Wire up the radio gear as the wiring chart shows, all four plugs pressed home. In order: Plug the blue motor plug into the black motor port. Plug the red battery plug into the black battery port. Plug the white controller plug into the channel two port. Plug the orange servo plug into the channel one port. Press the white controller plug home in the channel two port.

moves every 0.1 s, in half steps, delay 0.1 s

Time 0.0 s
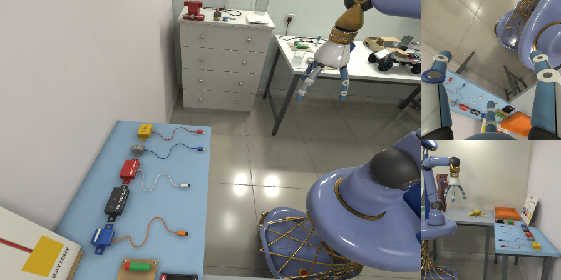C546 R590580390500600500509500400142t500418647i571541647m429541647e656524342

hold
B502500499
B509499496
B518498492
B527496489
B535495486
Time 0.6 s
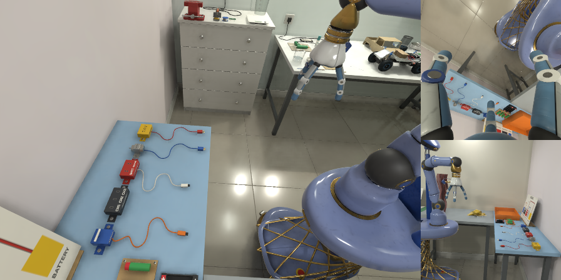C546 R584580391500600501507501400142t500418647i571541647m429541647e649524343

B541495483
B545494480
B547493479
B548493479
B547494480
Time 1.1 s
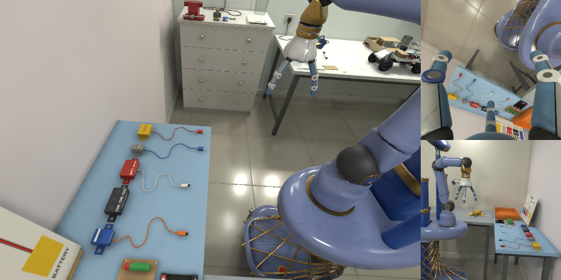C546 R565580397500600500500500400142t500418647i571541647m429541647e627524344

B544494482
B539495484
B532496487
B524497490
B515498494
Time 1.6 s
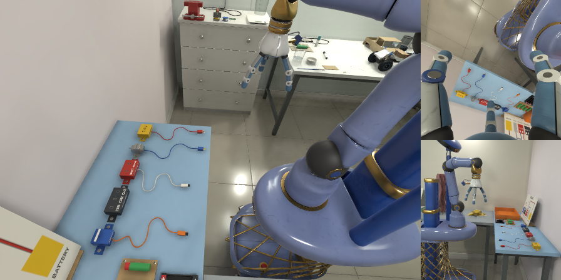C546 R549580403500600500495500400142t500418647i571541647m429541647e608524346

hold
hold
hold
hold
hold
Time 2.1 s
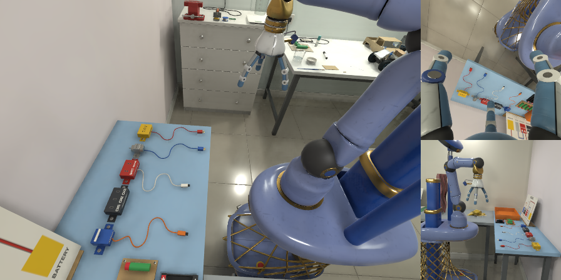C546 R548580403500600500494500400142t500418647i571541647m429541647e607524347

hold
R486514497500510500500t500504500i497498500m503498500
R471530493500522500500t500509500i492495500m508495500
R460542488498532501500t500512500i490494500m510494500
R454548487498538501500t500510500i491495500m509495500
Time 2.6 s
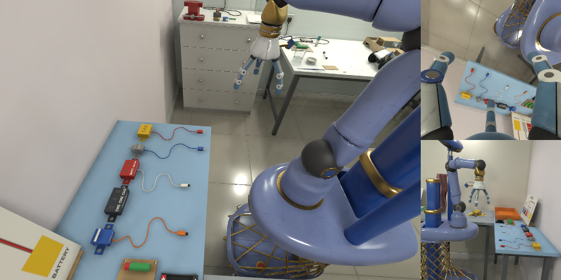C546 R542587401500600499478499403127t500429647i562535647m438535647e603523346

R452552486500540502500t500507500i491495500m509495500
R449552488500540502500t500506500i491495500m509495500
R451550488500538502500t500505500i491495500m509495500
R451550488500538502500t500506500i491495500m509495500
R452550486499538504500t500507500i491495500m509495500
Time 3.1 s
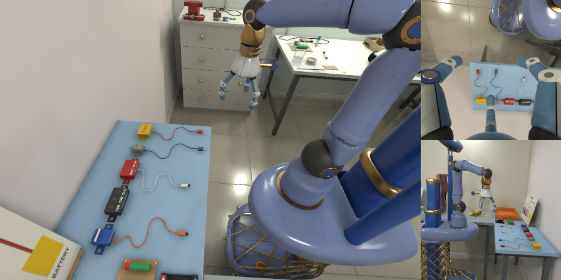C546 R529600398499600499445499416101t500438647i549528647m451528647e591521346

R452550486499540504500t500508500i490495500m509495500
R452550486500540502500t500508500i490494500m510494500
R450552486500538502500t500508500i490494500m510494500
R450552486499538504500t500508500i496497500m504498500
R452550486499538504500t500508500i496497500m505497500
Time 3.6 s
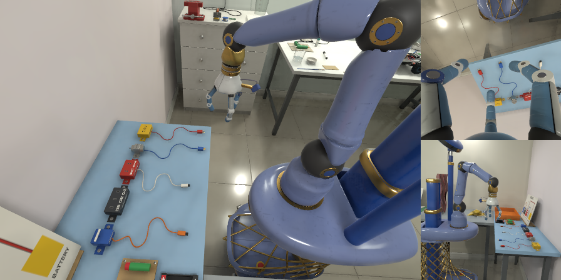C546 R518613395498600499422498438075t500449647i537521647m463522647e577522346

R451550488499538504500t500510500
R449550488500540502500t500503500i494497499m506496499
R450552486500540502500t500513497i481490494m518489494
R452552486499538504500t500503500i499500500m500500499
R454552487499538504500t500502500i504502501m496503501
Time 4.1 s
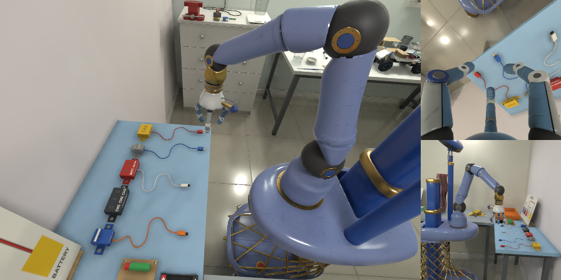C546 R505626392496600500405496469048t500463646i525515644m475514644e562525345

R455554489497538503500
R461558491498538501500
R469560493500538502500i502501500
R481556493500528502500
R493546496500516502500
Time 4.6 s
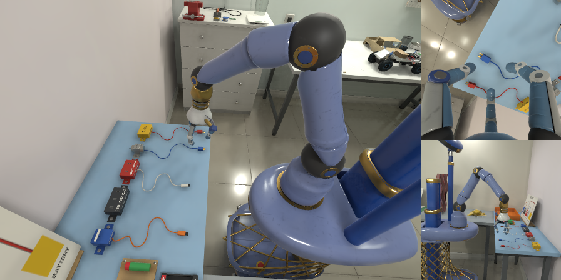C546 R496641390495600500400495501063t500460647i534520647m466520647e548531344

R500526500500508502500
R500508500
hold
hold
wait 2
R500514500
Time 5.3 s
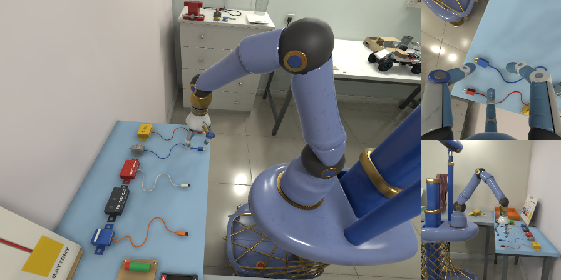C546 R496645390494600500400494505063t500460647i535520647m466520647e546532345

R500528502500498500500e482512500
R500534502e477514501
R500530500
R500524500
R500520500
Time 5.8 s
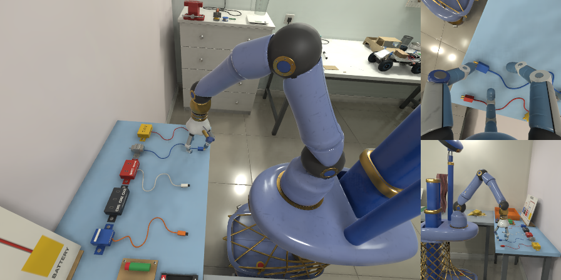C546 R495652390494600500400494504063t500460647i535520647m466520647e541535345

R500516500
R500510502
hold
R500504500
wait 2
Ri492495500m508495500
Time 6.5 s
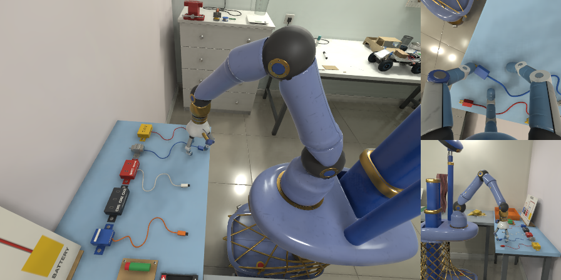C546 R496654390495600500400495504063t500461646i534520647m466520647e540536346

Ri492496503m507495503
Ri492496503m507495503
Ri492496502m508495502
R500502500500498502500i489494499m510495500
R500504498i488493498m511495500
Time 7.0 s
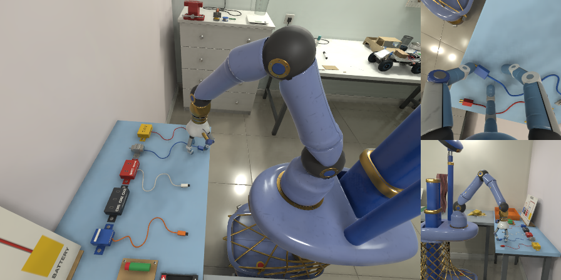C546 R495654390494600501400494503048t500460646i523514649m475514650e540536346

Ri488493497m512495499
Ri488493497m512494498
Ri488493496m513493496
Rm514491494
Rm513492493
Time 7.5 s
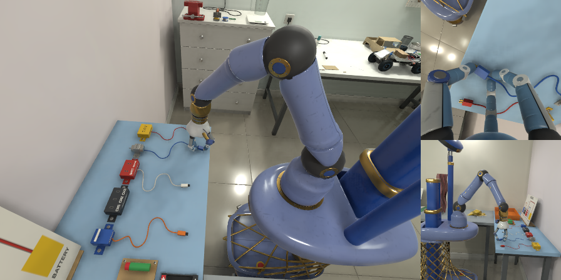C546 R496654390494600500400494503022t500461646i507504645m492505646e540536346

Rm506496497
Rm503499498
Rm501500500
Rm502500499
hold
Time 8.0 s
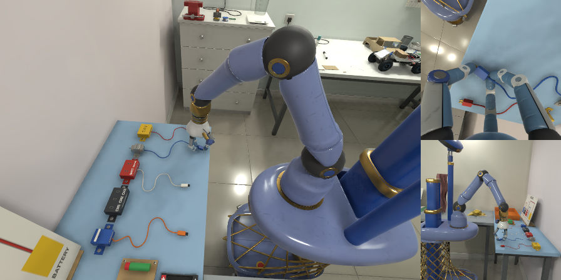C546 R496654390494600500400494503020t500461646i507503645m494503645e540536346

hold
R498494500
R498486500
R500474500
R502464500
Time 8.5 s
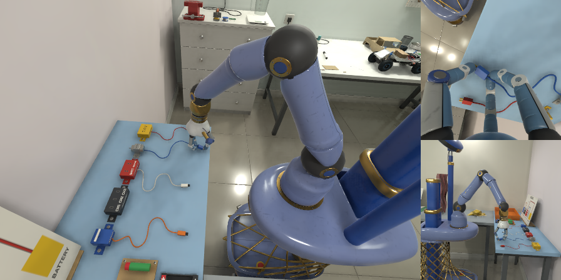C546 R495650390494600500400494503020t500460647i507503645m494503645e542535346

R502460500
R500464500
R500478498
hold
hold
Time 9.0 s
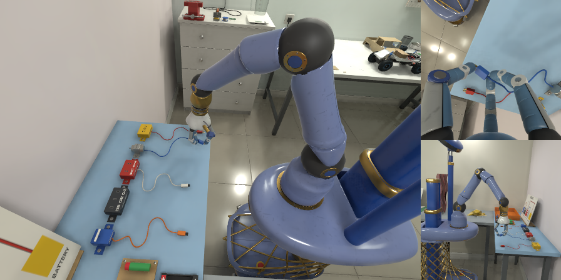C546 R496644390493600500400493503019t500460647i506503645m494503645e546532344

R500500502
hold
hold
hold
Rt500506500
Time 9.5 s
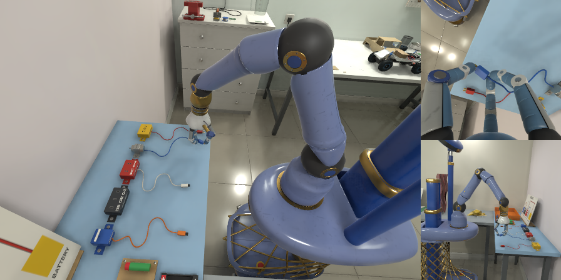C546 R495644390494600500400494503019t500460647i506503645m494503645e546533345

Rt500504503
Rt500505502
Rt500506502
Rt500506502
Rt500507501
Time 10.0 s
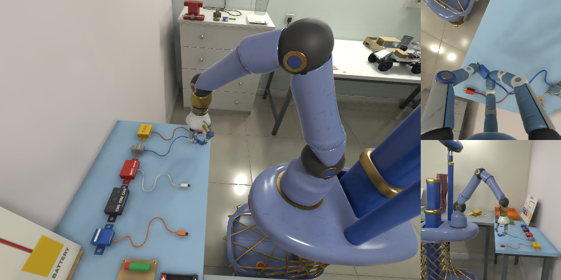C546 R495644390494600500400494503014t500469650i507503645m494503645e546533345

Rt500509500
Rt500511498
Rt500512498
Rt500512498
Rt500511498
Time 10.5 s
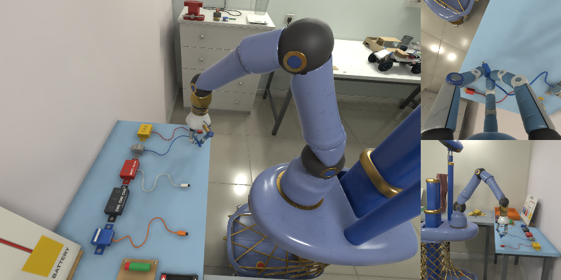C546 R495644390494600500400494503006t500481649i507504645m494503645e546533345

Rt500511497i496498498
Rt500513496i493495497
Rt500514494
Rt500515493i493493495
Rt500516491i493490494m503498498
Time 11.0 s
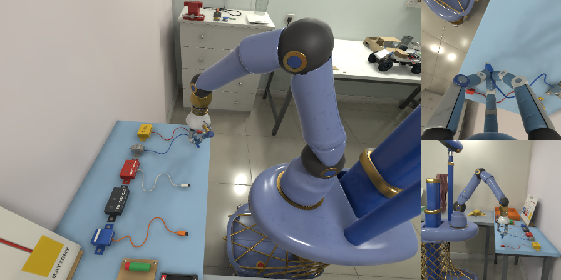C546 R495644390494600500400494503001t500491647i507507647m494504646e546533345

Rt500516491i494488494
hold
Rt500502498i496493496
Rt500502498
Rt500502499m502498499
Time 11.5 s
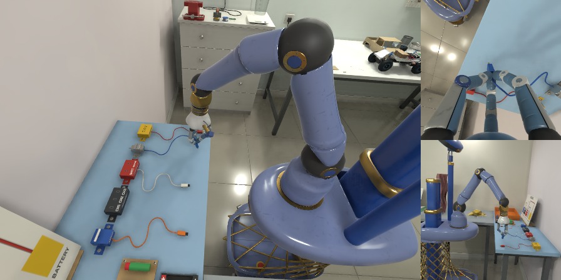C546 R495644390494600500400494503000t500493645i508507647m494504645e546533345

Rt500504499
Rt500506498
Rt500508497
R497494497
R489480495
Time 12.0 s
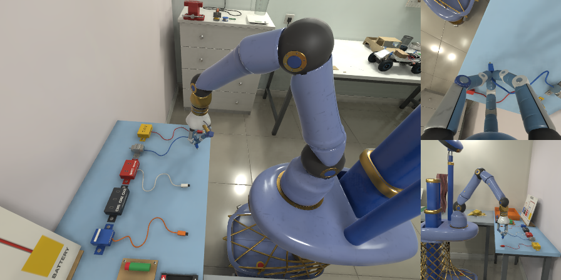C546 R495643390494600500400494503000t500494646i508507647m494504646e546532344

R477468492501494502500
R467462490501484504500
R458462486501472506500
R448466485501466506500
R442472484499464506500
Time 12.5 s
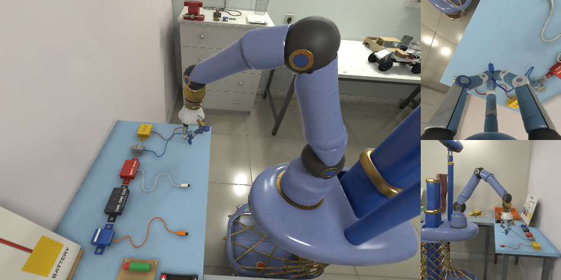C546 R486635387490600500402490486000t500494646i508507647m494504646e548532344

R438480485498464508500
R437486487500462508500
R437492489500462508500
R435494489500462508500
R435496489500464510500e467524509
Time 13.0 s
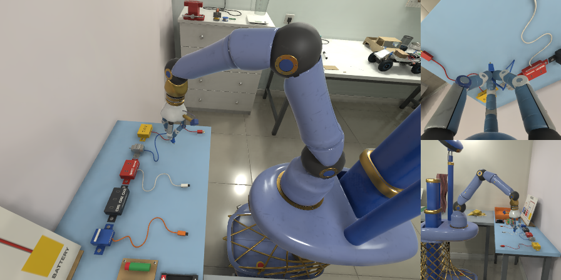C546 R469632384486599495413485454000t500495646i508507647m494504646e541536347

R435500487500464510500
R435502487500464510500
R437504489500464508500
R437506489500462508500
R435510489500462510500
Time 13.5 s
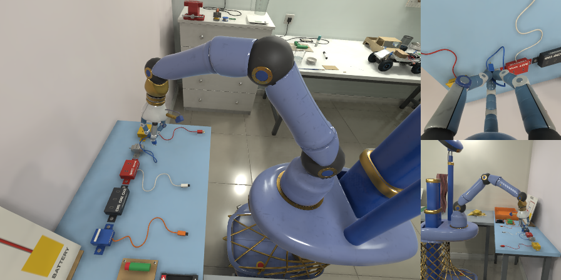C546 R450632380482598489437479426000t500495646i508507647m494504646e531544350

R437512489500464510500
R439518487500468508500
R440528484499474506500
R451530474499482506500
R469520458
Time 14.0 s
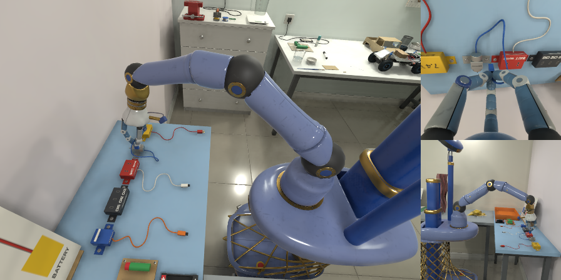C546 R436639375480597483457476413000t500495646i508507647m494504646e521556355

R485506449
R493500453
R497500468
hold
hold
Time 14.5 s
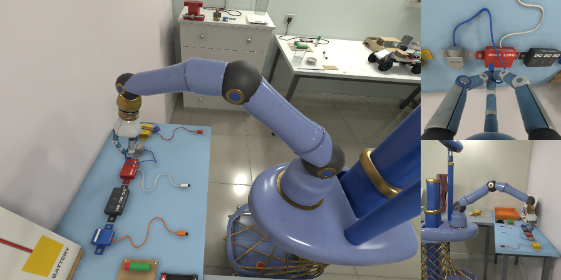C546 R434639367479596484457476413000t500495646i508507647m494504646e521556351

hold
hold
R502502492506506501500
R502504484510512502500
R502504484508510502500
R500504492
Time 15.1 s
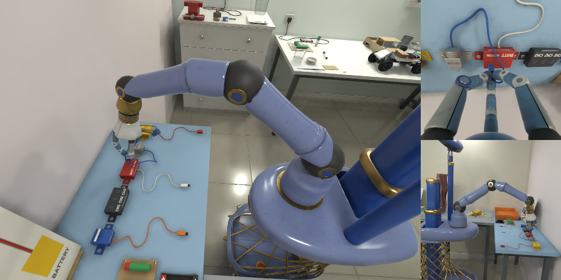C546 R434640365477597489452479415000t500495646i508507647m494504646e522553347

R499504498
R499506498
R498506500
R496506499
R498506500
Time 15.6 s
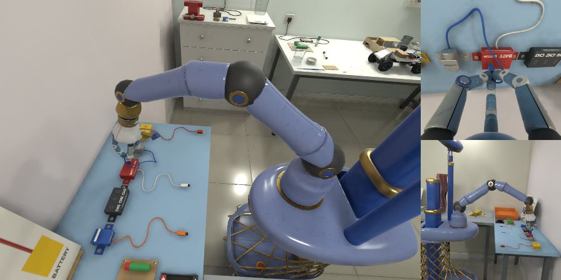C546 R434641364477597489452479415000t500495646i508507647m494504646e521554346

R500508500
hold
Rt500501498
Rt500502497
hold
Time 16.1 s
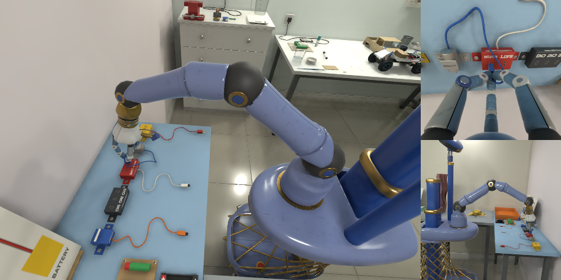C546 R434642364477597489452479415000t500494645i508507646m494504645e521554347

R500506500t500504497
R500512500t500506497
R500520500t500508497
R500526500
R500528502
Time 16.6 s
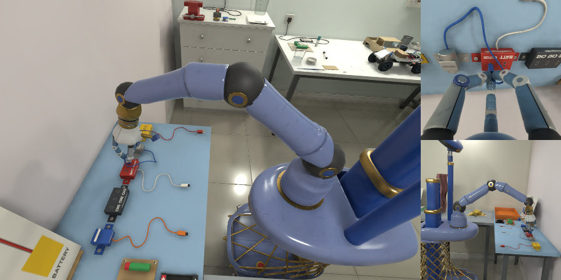C546 R434643364477597489452479415000t500495645i508508646m494505646e521555347

R498526501t500501500i497495498m504495497
R500522500m507493495
Rm507491494
R498520500t500501500
R498510500m506490494e496504493
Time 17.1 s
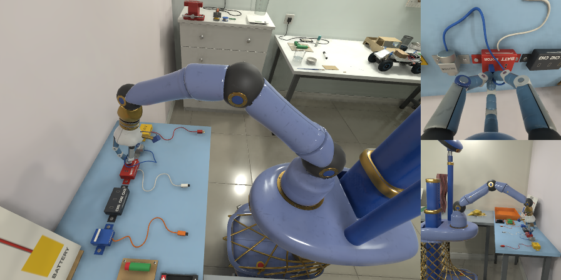C546 R434644364476597489452479415000t500495645i508509646m494505646e521555347

R500500500i498497499m506489494e498500491
R500496500
R500494500m503500499
R500494500
hold
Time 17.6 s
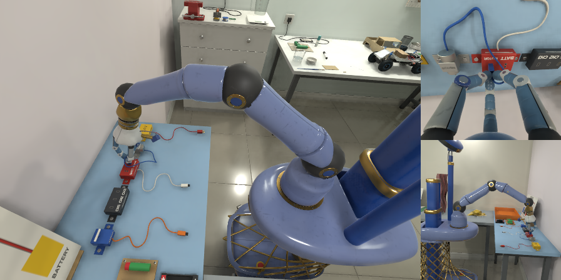C546 R434643364477597489452479415002t500493646i508507646m493504646e521555346

hold
hold
Rt500491501i505500501m494503501
R500496500t500483500i511503501m489506501
R500494502t500476499i518507500m485509501
R499492504t500481500i517509500m483510501
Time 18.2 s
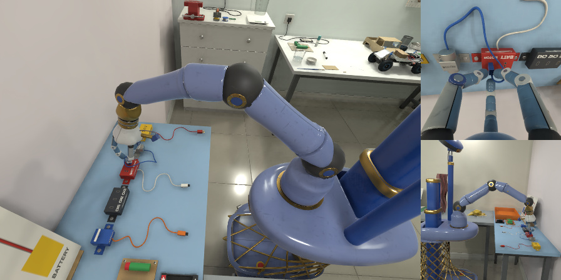C546 R434642364477597489452479415024t500478646i517509647m484509647e521555346

R499484506t500484500i516509500m483510500
R497474505t500489501i512508500m486508500
R496458507t500493500
R503448513
R524446530500510498500
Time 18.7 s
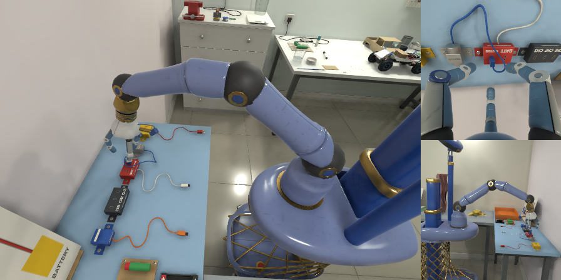C546 R433634366477597489452479415063t500461647i534520647m466519647e522553347

R546456548499520496500
R564476559498528493500
R575496563498532491500
R579508564498536491500
R579510564498536491500
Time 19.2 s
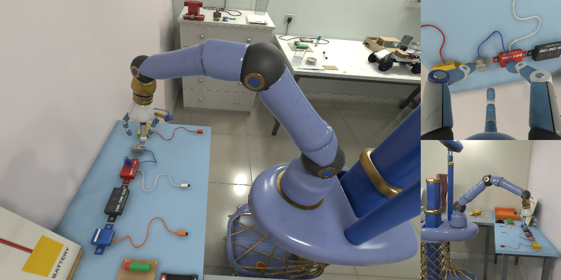C546 R450629381480598493432481430064t500460646i535520647m466520647e532543349

R579512564498536491500
R579512564498536489500e522484503
R581512565498536489500
R579512564500536490500
R579512566500536492500
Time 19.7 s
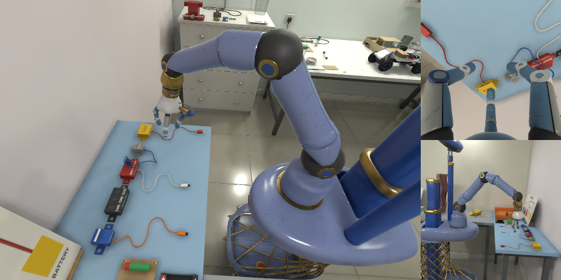C546 R471632397485599497411485456064t500460646i535520647m466520647e538538351

R579512566498536491500
R577516564498536491500
R574522561498534489500
R562538550500532492500
R545550535499528494500
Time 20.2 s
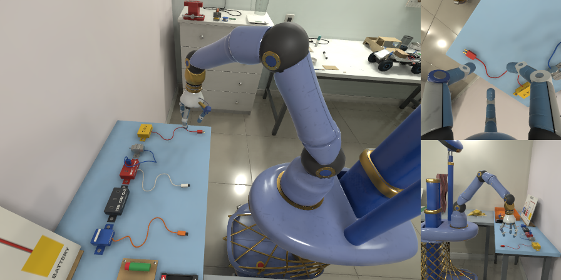C546 R491638413491600499401491486064t500460646i535520647m466520647e540538356

R524552520499518494500
R508544508499510496500
R500526500
hold
hold
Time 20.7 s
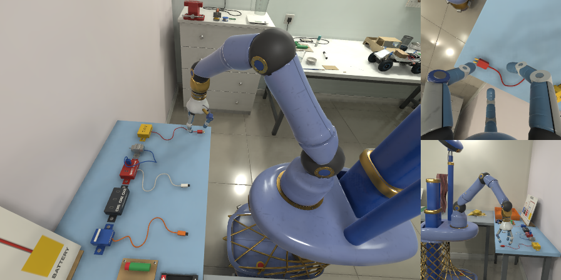C546 R494647415494600499400494495064t500460646i535520647m466520647e537541358

hold
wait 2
R500518502
R500534502502500500500e483514502
R500536502
R498524500
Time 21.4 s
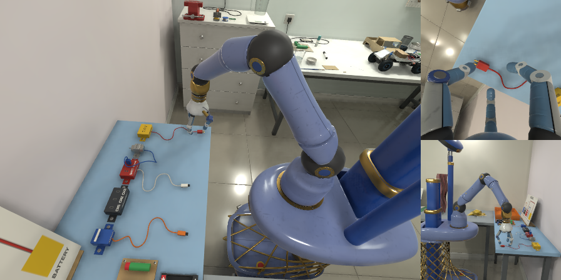C546 R494651416494600500400494495064t500460646i535520647m466520647e534543359

R500516500
R500510498
hold
R500502500
hold
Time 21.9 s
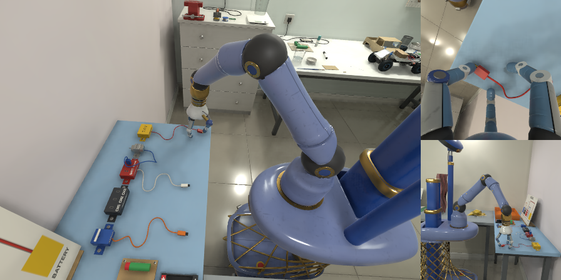C546 R494654416494600500400494495064t500461646i535520647m466520647e534544359

Rt500499501
Ri491495500m508495500
Ri493496503m508496503
Ri493496503m508496503
Ri492495502m509495501
Ri489494500m512493499
Ri488493498m512493498
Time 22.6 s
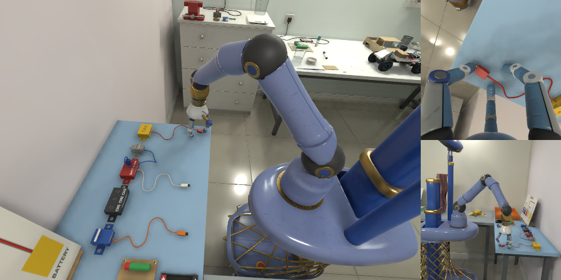C546 R494654416494600500400494495046t500461647i524514649m478513649e533544359

Ri487493497m512493497
Ri487492496m512493496
Ri488493496m512493496
Ri491495497
hold
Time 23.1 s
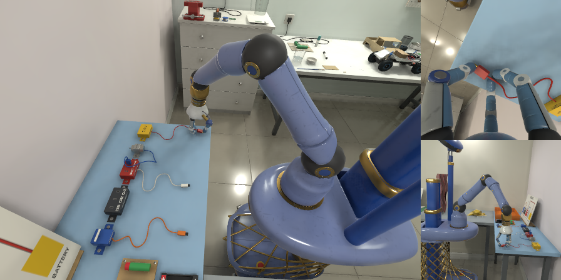C546 R494654416494600500400494495022t500461647i508504645m493504645e533544359

hold
R500496500
R500486500
R500474500
R500464500
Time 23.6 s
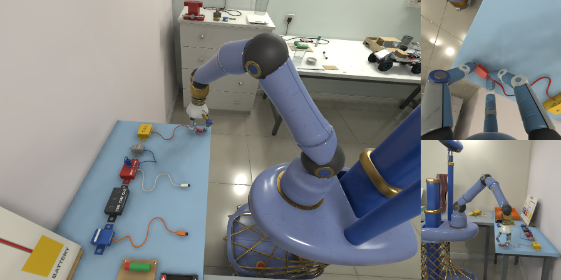C546 R494651416494600500400494495021t500460647i507503645m494503645e535543359

R500462500
R500464500
R500476500
hold
hold
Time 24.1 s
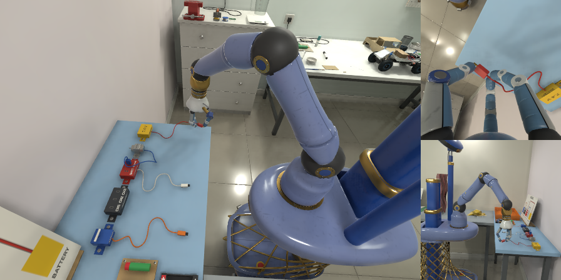C546 R494644416494600500400494495021t500460647i507503645m494503645e537540357

hold
hold
Rt500507502
Rt500505503
Rt500506502
Rt500507502
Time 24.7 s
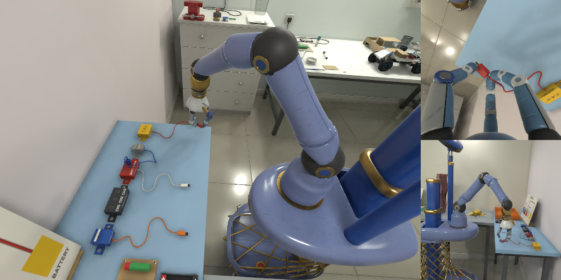C546 R494644416494600500400494495017t500464650i507503645m494503645e537540357

Rt500508501
Rt500510500
Rt500513498
Rt500513497
Rt500513497
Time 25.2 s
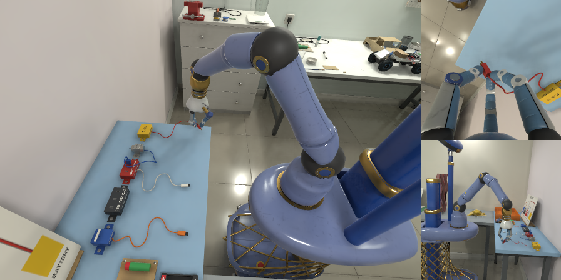C546 R494644416494600500400494495007t500479649i506503645m494503645e537540357

Rt500513496i494497497
Rt500513496i492496496
Rt500514495i492494495
Rt500514494i492492494
Rt500515493i493490494m505495496
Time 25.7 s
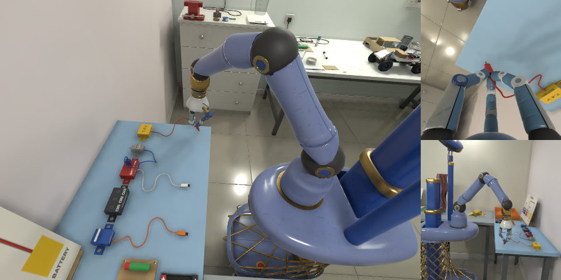C546 R494644416494600500400494495002t500490647i506506646m494505646e537540357

Rt500515492i494488494m504496497
hold
hold
hold
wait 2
Rt500506498
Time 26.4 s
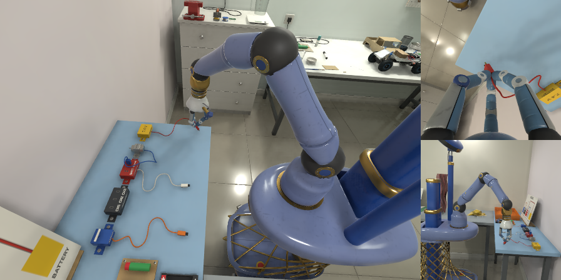C546 R494644416494600500400494495001t500491647i507507646m494505646e537540357

Rt500509495m506495496
Rt500512494i494488494m507493495
Rt500515491i494490495m508493494
Rt500516491i495491496m508492494
Ri499497499
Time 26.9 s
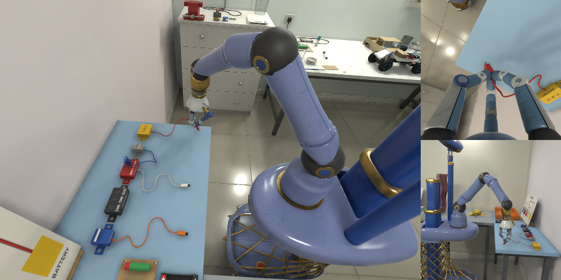C546 R494644416494600500400494495000t500494645i508507647m494503645e537540357

Rt500515491i496495497
Rt500512493m505496496
Rt500505497m503497498
Rt500502499i496494497m502498499
Rt500501500
